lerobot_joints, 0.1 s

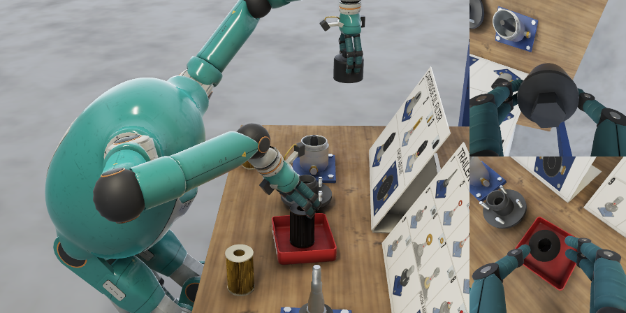R joints 138 101 -90 132 106 -55 97, 466 -176 116, 33 44 -84, 80 -60 1, 54, tips 0 -36 145, 12 35 147, -12 36 147. L joints 2 141 44 71 -50 103 132, 505 360 258, 0 0 -100, -39 92 0, 76, tips 0 48 145, 12 -44 147, -12 -45 146. Torso joints 307. Base. Camera 684 -1380 870, -26 85 -46, 96 27 -5
{"right_j1.pos": 138.0, "right_j2.pos": 100.9, "right_j3.pos": -89.9, "right_j4.pos": 132.2, "right_j5.pos": 105.9, "right_j6.pos": -55.5, "right_j7.pos": 97.4, "right_grip.pos": 43, "right_thumb_x.pos": 0.0, "right_thumb_y.pos": -36.3, "right_thumb_z.pos": 145.1, "right_index_x.pos": 11.5, "right_index_y.pos": 34.9, "right_index_z.pos": 146.7, "right_middle_x.pos": -11.5, "right_middle_y.pos": 35.6, "right_middle_z.pos": 146.7, "left_j1.pos": 2.0, "left_j2.pos": 140.9, "left_j3.pos": 43.6, "left_j4.pos": 71.4, "left_j5.pos": -50.1, "left_j6.pos": 102.6, "left_j7.pos": 131.5, "left_grip.pos": 60, "left_thumb_x.pos": 0.0, "left_thumb_y.pos": 47.9, "left_thumb_z.pos": 145.4, "left_index_x.pos": 11.5, "left_index_y.pos": -44.2, "left_index_z.pos": 146.7, "left_middle_x.pos": -11.5, "left_middle_y.pos": -45.3, "left_middle_z.pos": 146.5, "t1.pos": 307.2, "forward.pos": 0.0, "left.pos": 0.0, "turn_left.pos": 0.0}

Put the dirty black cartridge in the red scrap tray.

{"right_j1.pos": 138.5, "right_j2.pos": 107.9, "right_j3.pos": -87.7, "right_j4.pos": 130.9, "right_j5.pos": 114.5, "right_j6.pos": -60.0, "right_j7.pos": 85.0, "right_grip.pos": 53, "right_thumb_x.pos": 0.0, "right_thumb_y.pos": -40.3, "right_thumb_z.pos": 145.1, "right_index_x.pos": 11.5, "right_index_y.pos": 39.9, "right_index_z.pos": 146.7, "right_middle_x.pos": -11.5, "right_middle_y.pos": 39.6, "right_middle_z.pos": 146.7, "left_j1.pos": 2.0, "left_j2.pos": 140.9, "left_j3.pos": 43.6, "left_j4.pos": 71.4, "left_j5.pos": -50.1, "left_j6.pos": 102.7, "left_j7.pos": 131.6, "left_grip.pos": 48, "left_thumb_x.pos": 0.0, "left_thumb_y.pos": 29.2, "left_thumb_z.pos": 144.3, "left_index_x.pos": 11.5, "left_index_y.pos": -30.0, "left_index_z.pos": 145.7, "left_middle_x.pos": -11.5, "left_middle_y.pos": -30.2, "left_middle_z.pos": 145.4, "t1.pos": 307.2, "forward.pos": 0.0, "left.pos": 0.0, "turn_left.pos": 0.0}
